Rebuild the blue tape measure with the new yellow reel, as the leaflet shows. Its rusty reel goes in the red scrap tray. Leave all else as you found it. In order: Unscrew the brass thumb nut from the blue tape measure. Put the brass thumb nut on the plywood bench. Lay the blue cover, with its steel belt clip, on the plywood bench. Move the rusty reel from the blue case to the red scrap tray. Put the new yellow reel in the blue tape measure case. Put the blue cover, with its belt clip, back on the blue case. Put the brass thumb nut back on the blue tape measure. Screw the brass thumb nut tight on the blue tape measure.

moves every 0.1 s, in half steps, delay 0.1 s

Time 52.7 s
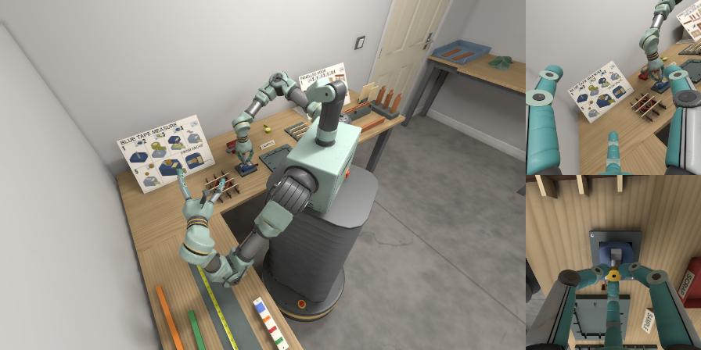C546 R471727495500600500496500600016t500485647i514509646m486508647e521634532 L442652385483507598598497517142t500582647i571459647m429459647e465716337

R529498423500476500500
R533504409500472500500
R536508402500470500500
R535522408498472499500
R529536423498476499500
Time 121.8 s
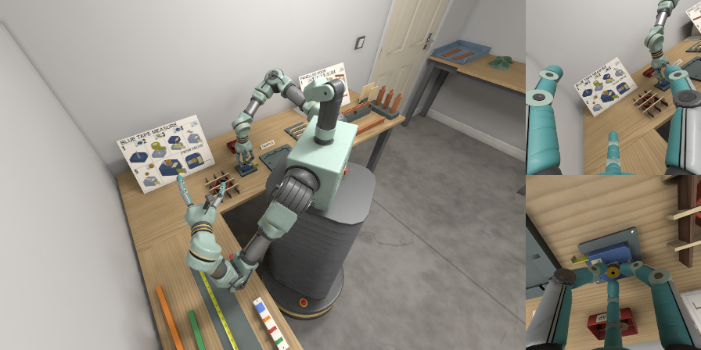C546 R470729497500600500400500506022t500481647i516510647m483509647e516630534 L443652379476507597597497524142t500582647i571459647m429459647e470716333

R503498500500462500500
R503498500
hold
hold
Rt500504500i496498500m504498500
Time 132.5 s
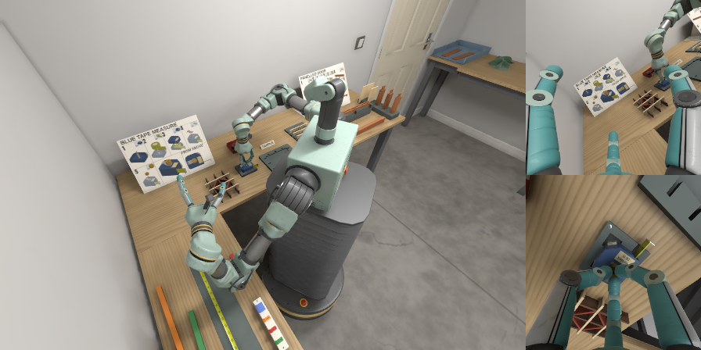C546 R470730497500600500553500415007t500490644i511505645m490507645e522654541 L443652379476507597597497524142t500582647i571459647m429459647e470716333

R503506502500654500500
R503506502500652500500e508542499
R503504502500652500500
R503502502500644500500
R503502502500606500500
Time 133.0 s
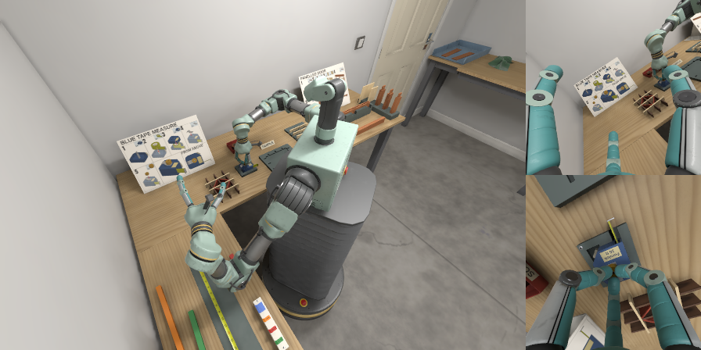C546 R470730496500600500453500412007t500489644i511505645m490507645e524661541 L443652379476507597597497524142t500582647i571459647m429459647e470716333

R503502502500562500500
hold
Ri489495494
hold
hold
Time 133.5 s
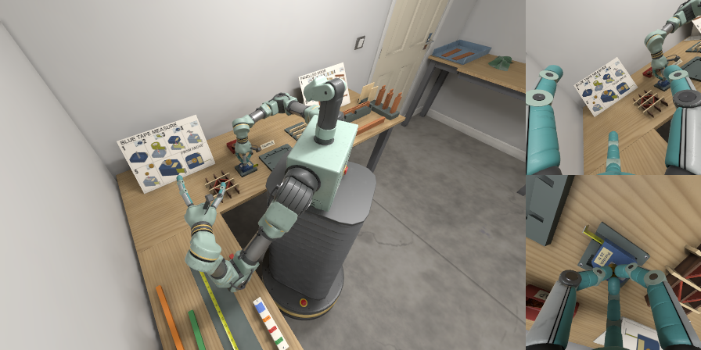C546 R470730496500600500418500442007t500489644i511505645m490507645e525665540 L443652379476507597597497524142t500582647i571459647m429459647e470716333

R503498502500484500500t500505497i490496494m509493494
R503494502500462500500t500499500i496499498m503497498
R503492502500426500500t500494502i503503501m497501501
R503492502500392500500t500492502i506504502m494503501
R504492501500370500500t500492502i507505502m494504502
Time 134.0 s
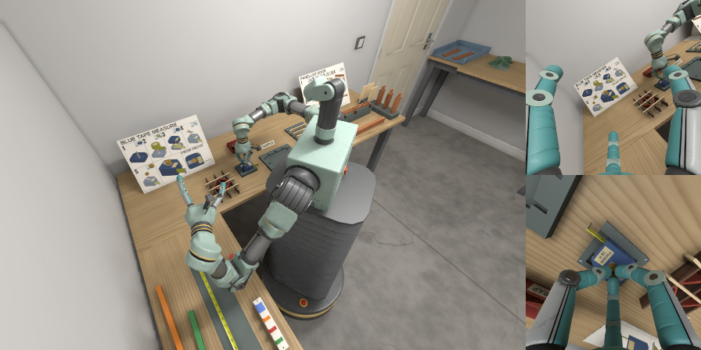C546 R470729497500600500429500429008t500488645i510506645m489506645e525664541 L443652379476507597597497524142t500582647i571459647m429459647e470716333

R504496501500358500500t500496501i505503501
R503496500500354500500
R503498500500354500500
R503498500500354500500
R503498500500354500500e490458497
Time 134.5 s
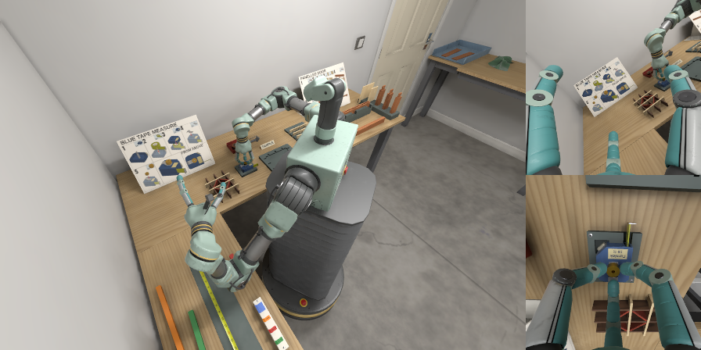C546 R470729497500600500517500401022t500481647i517510646m484510647e523656541 L443652379476507597597497524142t500582647i571459647m429459647e470716333

R503496500500354500500
R503496500500354500500
R503496500498354499500
R502498501498354499500
R502498501500352500500
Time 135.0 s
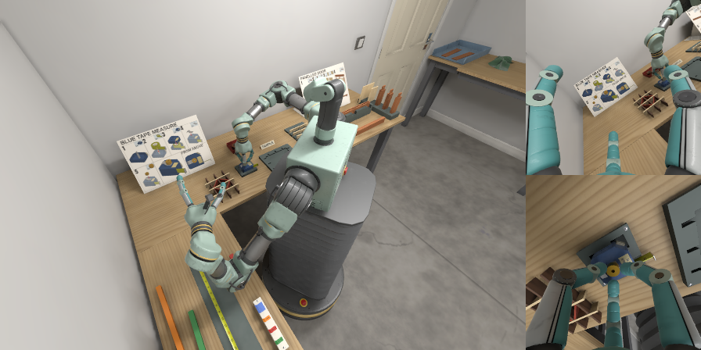C546 R470729497500600500593500462023t500481647i517510646m484510647e521648540 L443652379476507597597497524142t500582647i571459647m429459647e470716333

R502498501500352500500
R503498500500352500500
R503498500500354500500
R503498500499354502500
R503496500499354502500
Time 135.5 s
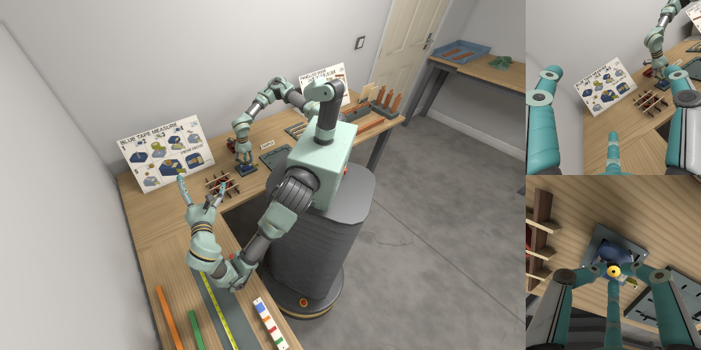C546 R470729497500600501580499560023t500481647i517510646m484510647e519642539 L443652379476507597597497524142t500582647i571459647m429459647e470716333

R504498501500354500500
R503498502500354500500
R502498501500354500500
R502498501500354500500
R503500500500352500500e487472485
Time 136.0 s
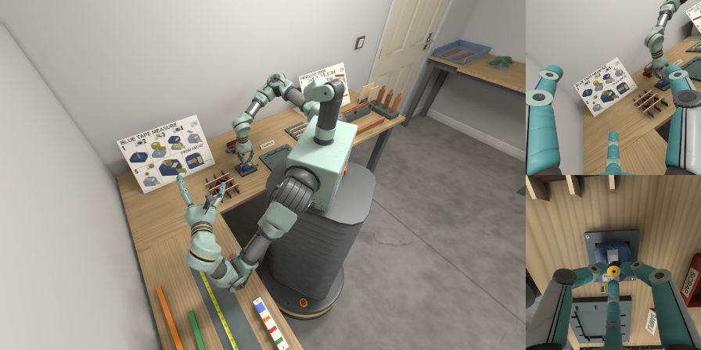C546 R470729497500600500482500598023t500481647i517510646m484510647e518636537 L443652379476507597597497524142t500582647i571459647m429459647e470716333

R503502500500352500500
R503500500500352500500
R503500500500354500500
R503500502500354500500
R503500502500362500500
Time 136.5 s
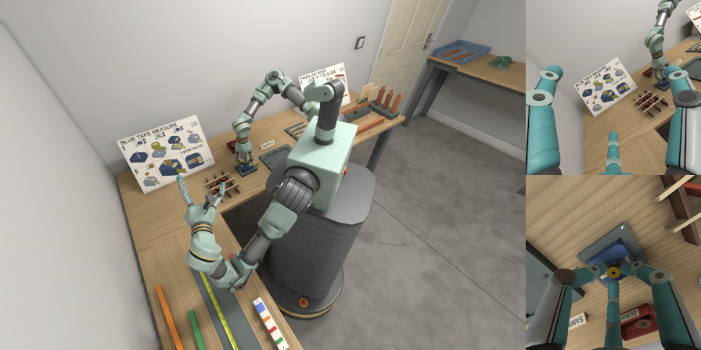C546 R470729497500600500411500545023t500481647i517510646m484510647e516632535 L443652379476507597597497524142t500582647i571459647m429459647e470716333

R503500500500398500500
R503498500500442500500
hold
hold
hold
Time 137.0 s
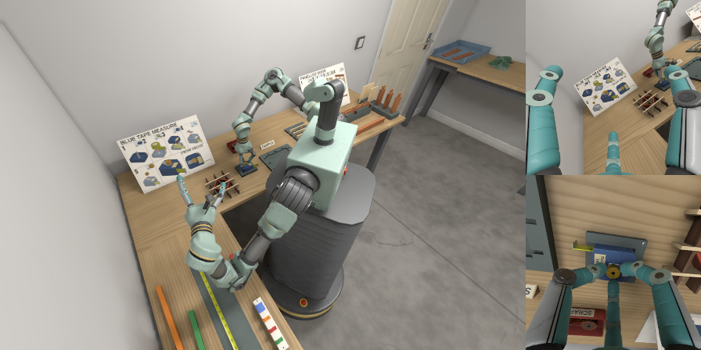C546 R470730497500600500402500482023t500481647i517510646m484510647e515630533 L443652379476507597597497524142t500582647i571459647m429459647e470716333

hold
Rt500505500i496498500m505497500
R502500501
R502502501t500505500i496498500
R503504500500508500500t500501500i496497500m501499499
R503504500500544500500t500505497i495497497m507496496
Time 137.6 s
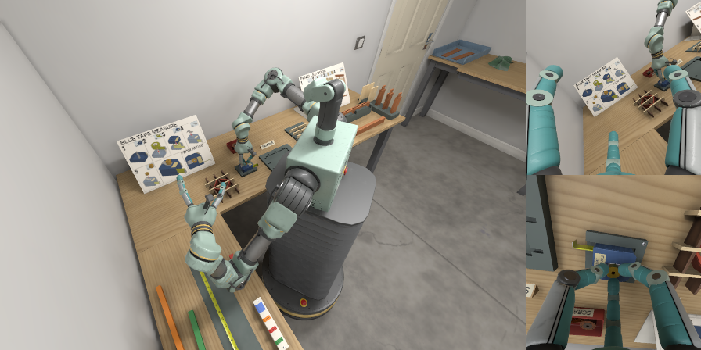C546 R470730497500600500402500481015t500484647i514508647m487508647e515630533 L443652379476507597597497524142t500582647i571459647m429459647e470716333

R503506500500586500500t500506497i494496497m508495496
R503506500500620500500i495497497
R504506501500636500500i496498498
R503506500500642500500
R504506501500644500500
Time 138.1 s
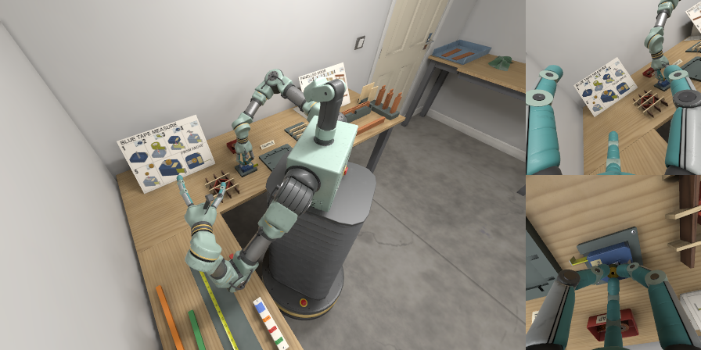C546 R470730497500600500407500536012t500486646i512507646m488507646e516633534 L443652379476507597597497524142t500582647i571459647m429459647e470716333

R503504500500644500500
R503506500500644500500
R503504500500644500500
R503506500499646502500
R504506501500646500500
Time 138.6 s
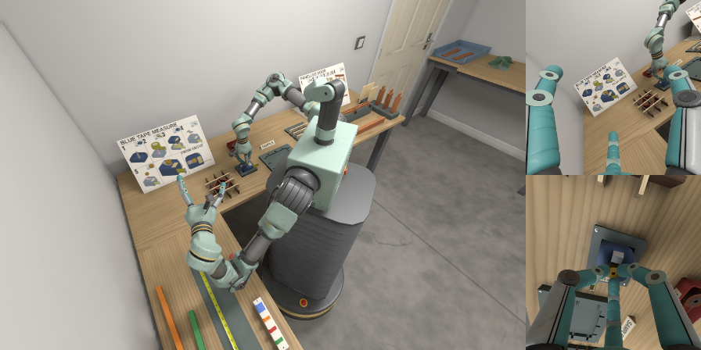C546 R470730497500600500478500598012t500486646i512507646m488508646e517637536 L443652379476507597597497524142t500582647i571459647m429459647e470716333

R504504501500646500500
R503504500500644500500i495498497m505494497
R502506501500644500500e505528506
R504506501500644500500
R503504502500644500500
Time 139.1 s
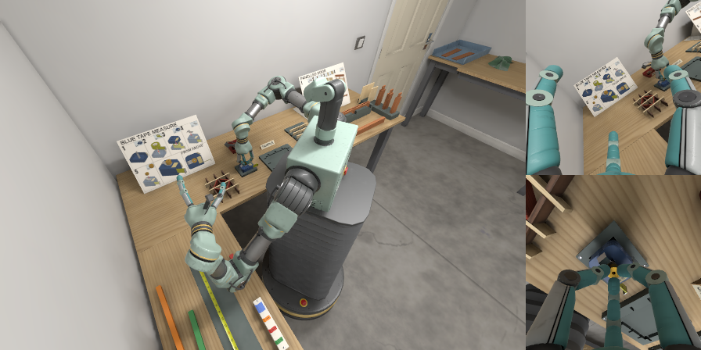C546 R470730497500600500570500571012t500486646i512507645m488508646e519643538 L443652379476507597597497524142t500582647i571459647m429459647e470716333

R504506501500644500500
R504504501500646500500
R504506501500646500500
R503506502500646500500
R503506502500644500500
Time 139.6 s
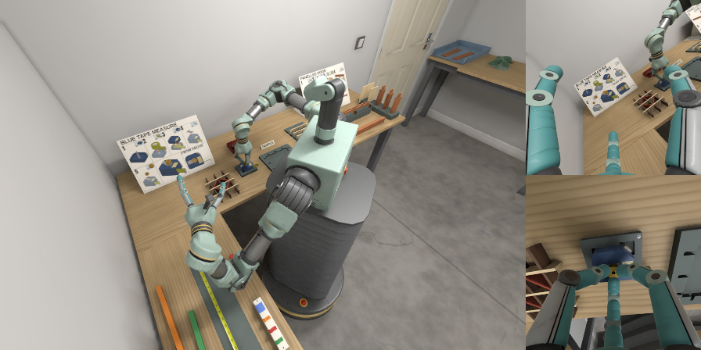C546 R470730497500600500598500480011t500486646i512506644m489507646e521649540 L443652379476507597597497524142t500582647i571459647m429459647e470716333

R504506501500644500500i496500499m505494497
R504506501500644500500
R504506501500646500500i495499499m506496497
R504506501500646497500t500503498i494498498m505496497
R503506502498646499500t500503499i493498498m506495497
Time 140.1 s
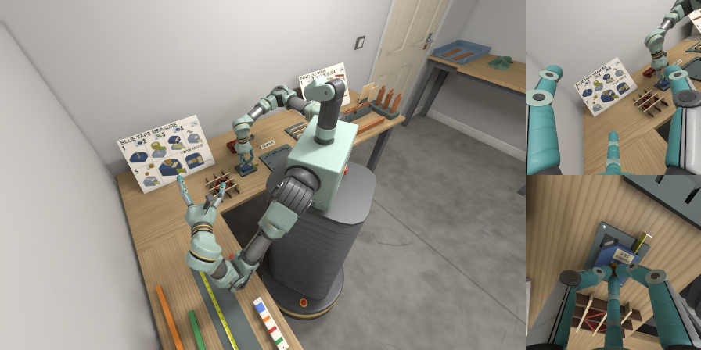C546 R470730496499600500537500407007t500489645i512505644m491506645e523656541 L443652379476507597597497524142t500582647i571459647m429459647e470716333

R505506504498646499500t500504498i492498497m507495496e507540498
R506506502500646500500t500505498i490498496m507494495
R506504502500646500500t500506497i489498495m508493494
R506500502500638500500t500506497i488498495m509491494
R506500502498600499500t500507497i487498494m509490493
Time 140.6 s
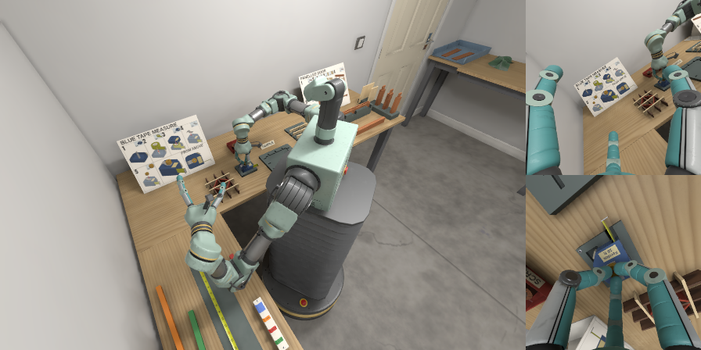C546 R470730497500600500443500418008t500489644i513502645m493509645e525663541 L443652379476507597597497524142t500582647i571459647m429459647e470716333

R504500501498558499500t500508496i486498493m510488492
Rt500509496i484498493m511487492
R504500501500510500500t500509495i483498492m511485491
Rt500510495i482497491m512485490
Rt500511494i481497490m513484489
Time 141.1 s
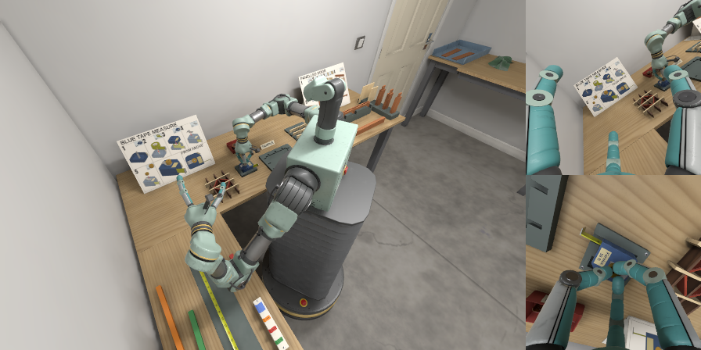C546 R470730497500600500413500450009t500490645i514500645m494512645e526667540 L443652379476507597597497524142t500582647i571459647m429459647e470716333

Rt500512493i480496489m514484488
Rt500508495i485496491m512489490
Rt500494499i499503497m498497497
Rt500478502i515512501m481507501
Rt500476503i521516502m475511502
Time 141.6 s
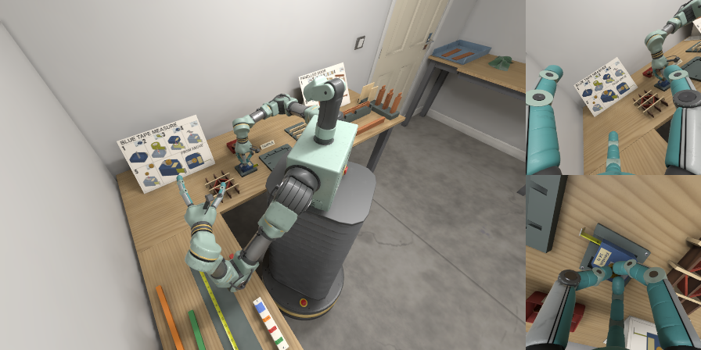C546 R470730497500600500413500451015t500484644i515503643m491512644e526667540 L443652379476507597597497524142t500582647i571459647m429459647e470716333

Rt500477503i519518504m474508503
Ri510511501m485503501
Rt500495500
hold
R503490500
R503476500
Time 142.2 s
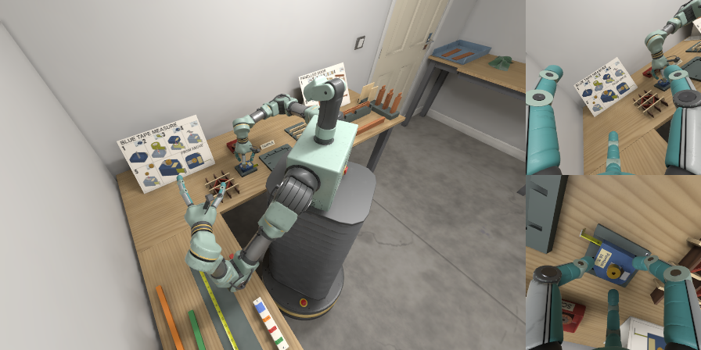C546 R470730497500600500413500451060t500462647i533519646m467519646e526667540 L443652379476507597597497524142t500582647i571459647m429459647e470716333

R507460500499496502500
R516450502497488508500
R526446505495478514500
R536450505493468520500
R548450506492460524500
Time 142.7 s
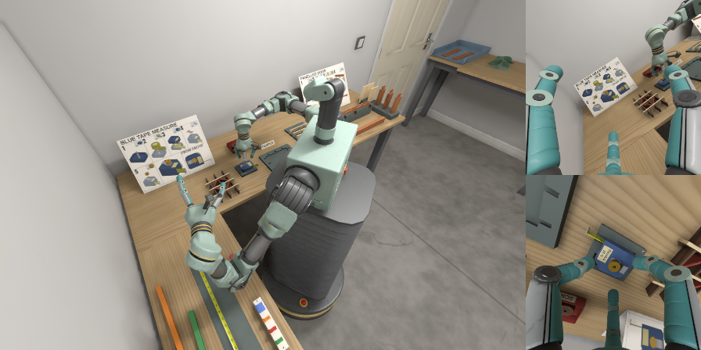C546 R472723497497600498416496447061t500462647i533519646m467519646e528663543 L443652379476507597597497524142t500582647i571459647m429459647e470716333

R557448508490450530500
R561444509492446534500
R561446509493448532500
R554454506495454529500
R542464504497466523500
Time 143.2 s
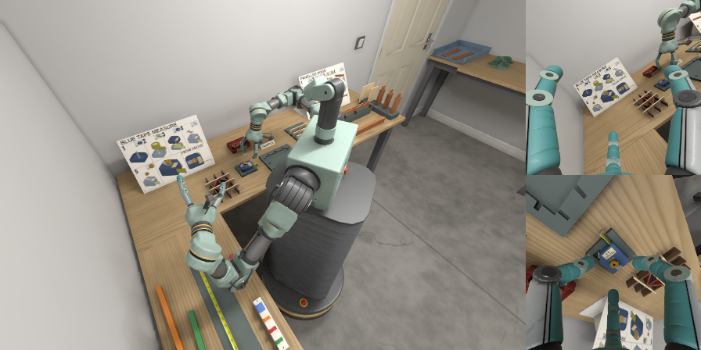C546 R482713498479597489440478423061t500462647i533519646m467519646e547660551 L443652379476507597597497524142t500582647i571459647m429459647e470716333

R529474502499476517500
hold
hold
hold
hold
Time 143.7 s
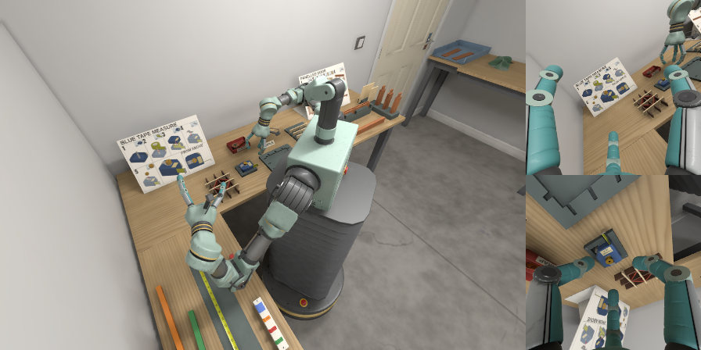C546 R487708499470594484456471415061t500462647i533519646m467519646e558659553 L443652379476507597597497524142t500582647i571459647m429459647e470716333

hold
hold
hold
hold
hold
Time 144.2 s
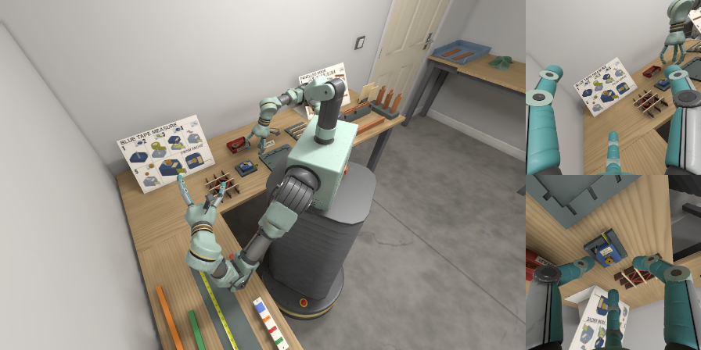C546 R487708499470594483456471415061t500462647i533519646m467519646e558659553 L443652379476507597597497524142t500582647i571459647m429459647e470716333

hold
hold
hold
hold
hold
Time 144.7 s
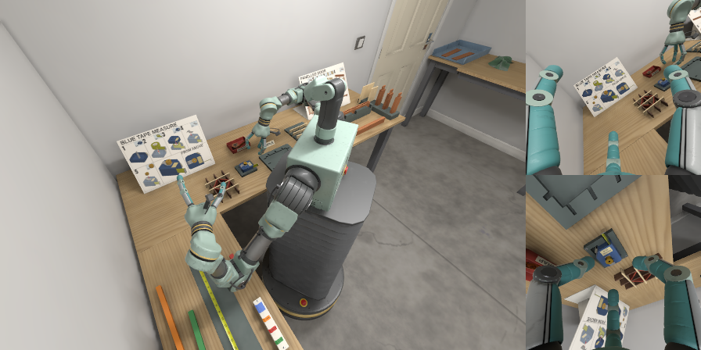C546 R487708499470594483456471415061t500462647i533519646m467519646e558659554 L443652379476507597597497524142t500582647i571459647m429459647e470716333

done
